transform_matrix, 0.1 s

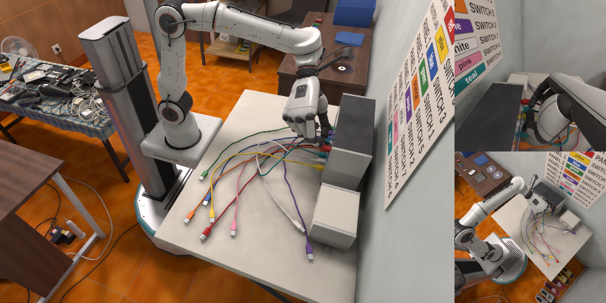R 647 -114 121, 50 -16 -85, -24 -97 4, 0, tips 23 52 155, 26 81 157, 9 64 89, -14 61 79, -31 60 72. Base. Camera 618 -735 698, -29 62 -73, 93 37 -5
matrix: 0.832 -0.235 0.502 0.647 -0.179 -0.971 -0.157 -0.114 0.525 0.041 -0.850 0.121; gripper: 0.000; thumb: 0.023 0.052 0.155; index: 0.026 0.081 0.157; middle: 0.009 0.064 0.089; ring: -0.014 0.061 0.079; little: -0.031 0.060 0.072
base: 0.000 0.000 0.000

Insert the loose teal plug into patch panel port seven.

matrix: 0.834 -0.232 0.501 0.649 -0.177 -0.972 -0.157 -0.114 0.523 0.042 -0.851 0.120; thumb: 0.026 0.063 0.149; index: 0.028 0.069 0.151
